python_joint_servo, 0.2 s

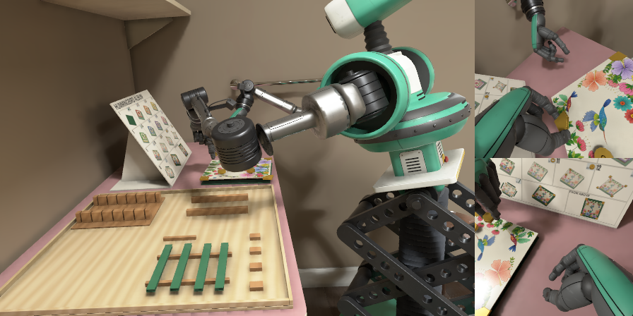R joints 69 12 -19 68 55 -103 7, 607 -93 56, -52 26 -81, 79 51 -35, 5, tips 15 32 125, 16 61 126, 6 44 74, -10 40 66, -22 39 60. L joints 81 46 -59 94 87 -67 -20, 590 116 74, 2 -3 -100, -48 88 -4, 11, tips 25 -28 125, 21 -63 125, 7 -45 63, -10 -43 56, -22 -42 51. Torso joints 144. Base. Camera -164 1113 385, 53 -81 -26, -84 -53 -7
right.servo_j([1.197, 0.207, -0.332, 1.189, 0.955, -1.797, 0.115])
right.gripper.move(0.005)
right.move_thumb(0.015, 0.032, 0.125)
right.move_index(0.016, 0.061, 0.126)
right.move_middle(0.006, 0.044, 0.074)
right.move_ring(-0.010, 0.040, 0.066)
right.move_little(-0.022, 0.039, 0.060)
left.servo_j([1.417, 0.803, -1.029, 1.647, 1.527, -1.171, -0.356])
left.gripper.move(0.011)
left.move_thumb(0.025, -0.028, 0.125)
left.move_index(0.021, -0.063, 0.125)
left.move_middle(0.007, -0.045, 0.063)
left.move_ring(-0.010, -0.043, 0.056)
left.move_little(-0.022, -0.042, 0.051)
torso.move(0.144)
base.move(0.000, 0.000, 0.000)

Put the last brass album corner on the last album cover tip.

right.servo_j([1.197, 0.207, -0.331, 1.188, 0.956, -1.797, 0.115])
right.gripper.move(0.006)
right.move_index(0.015, 0.061, 0.126)
left.servo_j([1.467, 0.611, -1.048, 1.413, 1.521, -1.187, -0.473])
left.gripper.move(0.000)
left.move_thumb(0.025, -0.055, 0.115)
left.move_index(0.019, -0.040, 0.115)
left.move_middle(0.006, -0.045, 0.063)
left.move_ring(-0.010, -0.043, 0.055)
left.move_little(-0.021, -0.041, 0.051)
